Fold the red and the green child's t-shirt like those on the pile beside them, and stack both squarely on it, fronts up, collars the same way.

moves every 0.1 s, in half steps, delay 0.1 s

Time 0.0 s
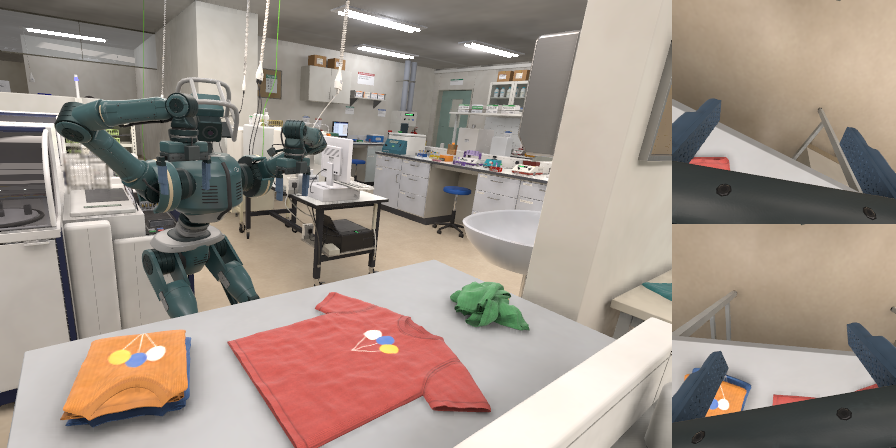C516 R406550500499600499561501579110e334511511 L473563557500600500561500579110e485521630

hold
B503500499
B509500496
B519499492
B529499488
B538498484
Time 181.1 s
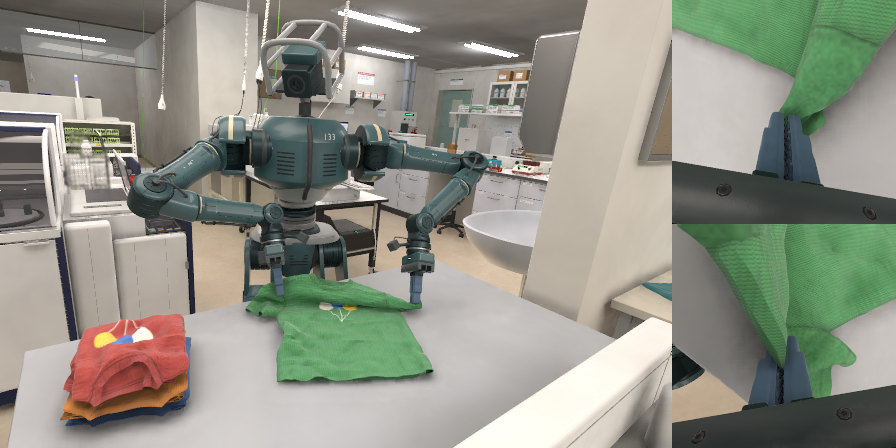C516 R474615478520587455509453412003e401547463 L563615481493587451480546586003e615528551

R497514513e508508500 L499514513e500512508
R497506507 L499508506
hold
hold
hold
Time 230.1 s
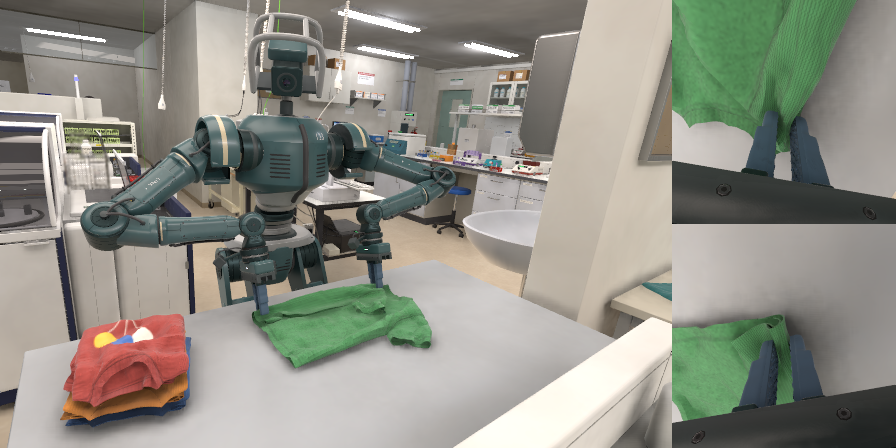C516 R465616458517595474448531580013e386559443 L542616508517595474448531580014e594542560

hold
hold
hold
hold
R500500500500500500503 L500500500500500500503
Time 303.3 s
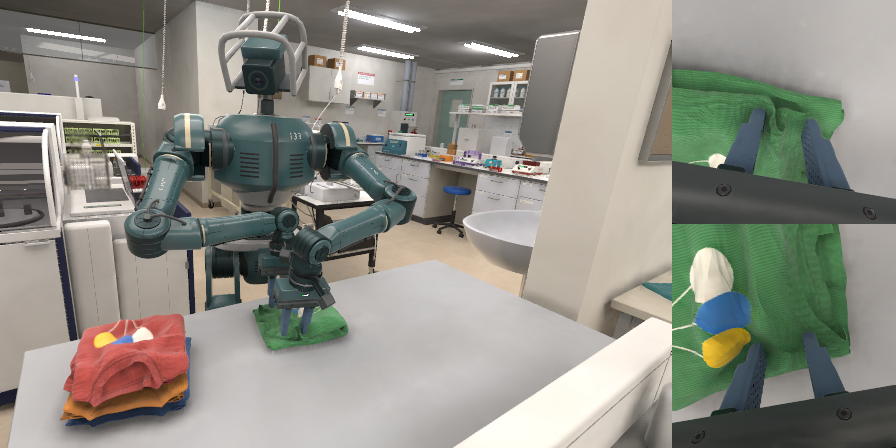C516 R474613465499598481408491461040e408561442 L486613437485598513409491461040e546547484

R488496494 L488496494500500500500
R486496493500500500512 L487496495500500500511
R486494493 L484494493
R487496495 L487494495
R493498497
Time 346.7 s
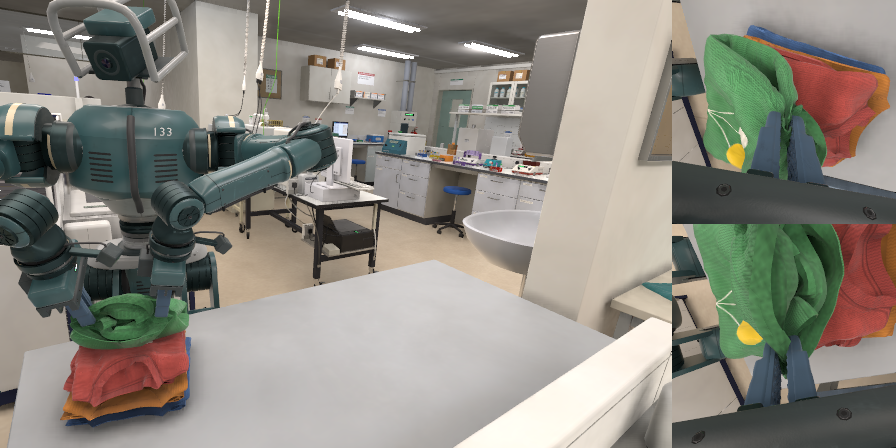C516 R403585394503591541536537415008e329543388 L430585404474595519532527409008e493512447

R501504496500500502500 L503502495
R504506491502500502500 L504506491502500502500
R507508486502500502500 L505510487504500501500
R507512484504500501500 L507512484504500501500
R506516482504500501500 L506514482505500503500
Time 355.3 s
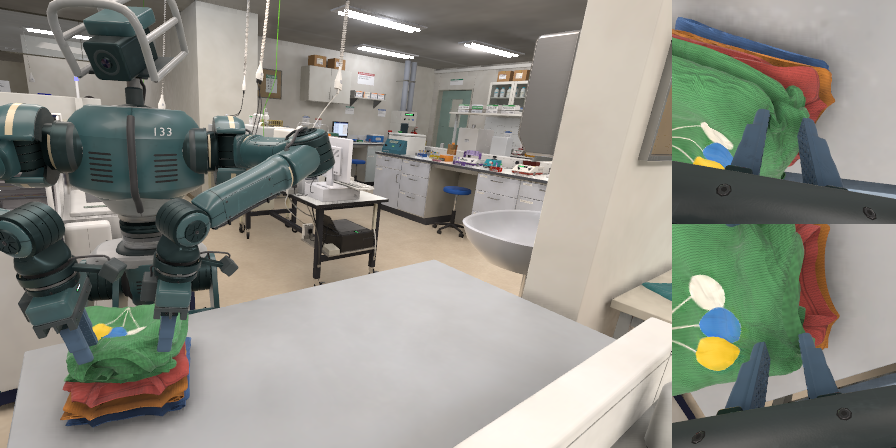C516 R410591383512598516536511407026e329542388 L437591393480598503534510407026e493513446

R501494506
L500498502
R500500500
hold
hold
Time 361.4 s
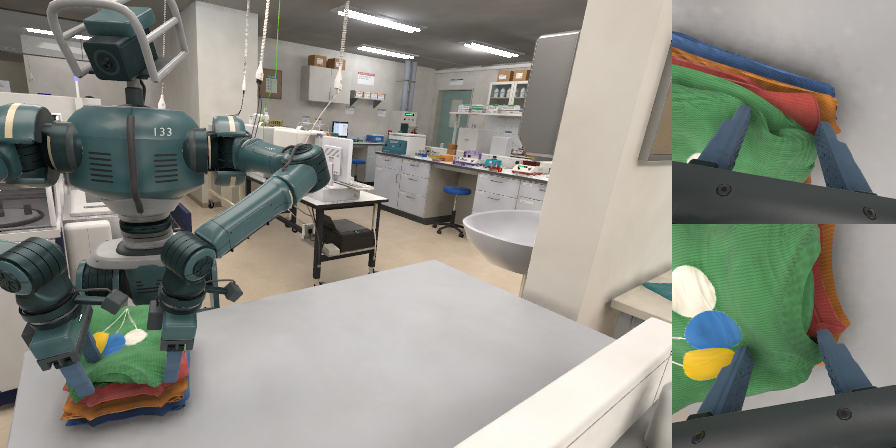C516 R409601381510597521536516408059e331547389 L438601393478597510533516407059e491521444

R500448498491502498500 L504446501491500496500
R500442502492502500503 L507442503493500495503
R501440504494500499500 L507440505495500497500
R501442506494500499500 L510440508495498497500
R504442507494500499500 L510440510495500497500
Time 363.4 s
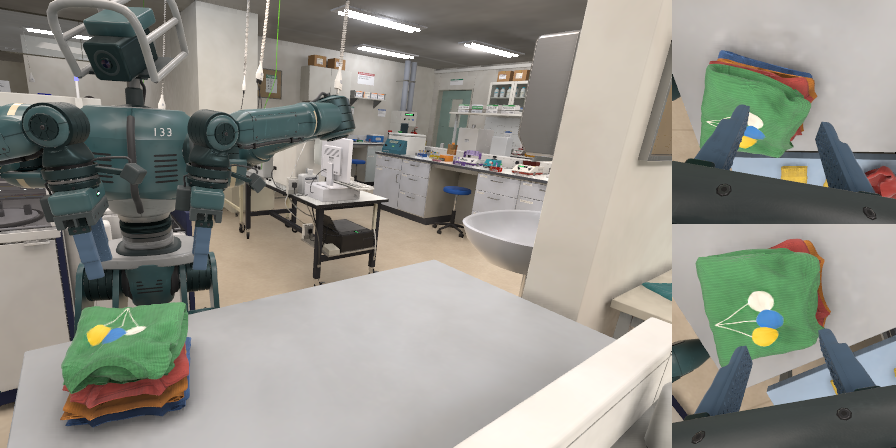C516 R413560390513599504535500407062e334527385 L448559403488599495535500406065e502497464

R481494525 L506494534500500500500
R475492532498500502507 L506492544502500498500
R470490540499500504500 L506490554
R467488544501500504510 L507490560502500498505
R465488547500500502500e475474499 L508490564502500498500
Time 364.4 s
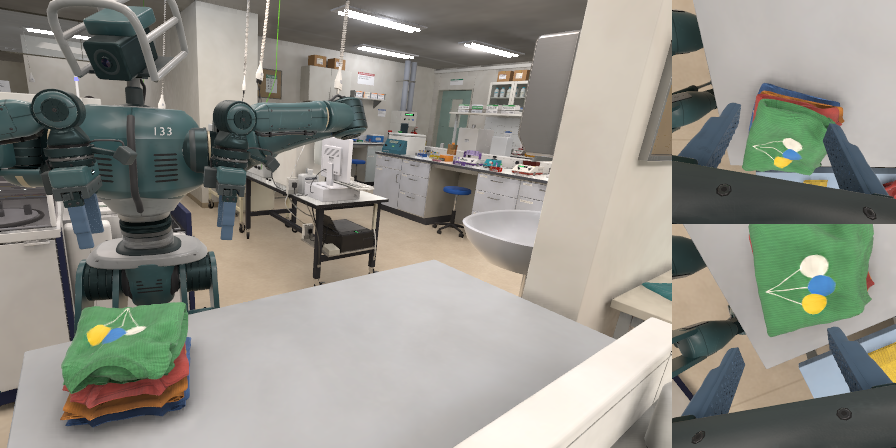C516 R396554413508600503535499406077e324520385 L452554434492600497535500406077e511497486

R468490542500500502500 L506490556502500498500
R473492537501500504503 L505492550502500498503
R479492527 L504494536
R486496518 L504496526
R492498508 L503498514
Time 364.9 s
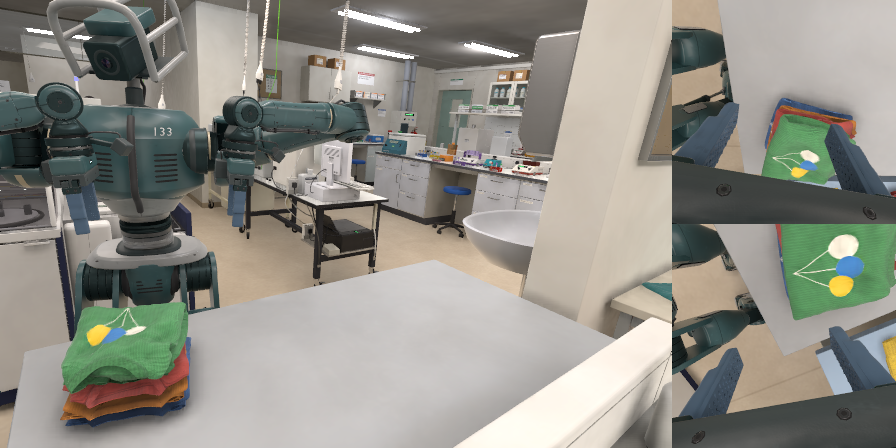C516 R391552421507600503535500406080e323518386 L453552444493600497536500407080e513499496

R498500502
hold
hold
hold
hold
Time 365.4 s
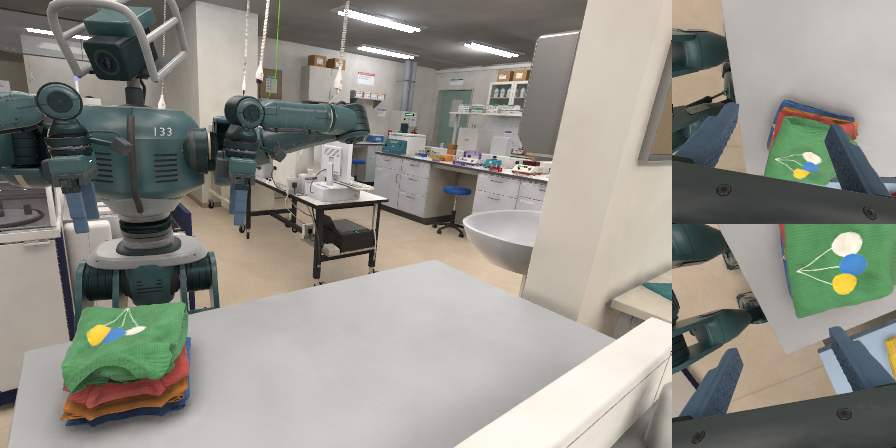C516 R390552421507600503535500406080e323518386 L454552445493600497535500406080e514499497

hold
hold
hold
hold
hold
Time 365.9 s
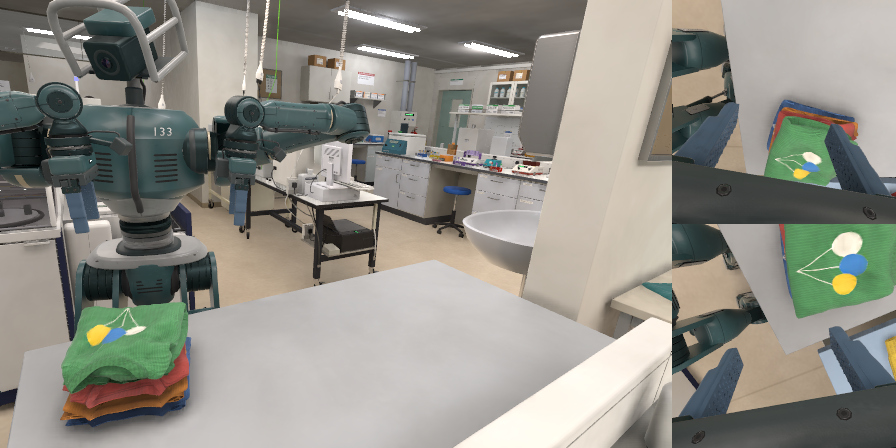C516 R390552421507600503535500406080e323518386 L454552445493600497535500406080e514499497

hold
hold
hold
hold
hold
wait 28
done
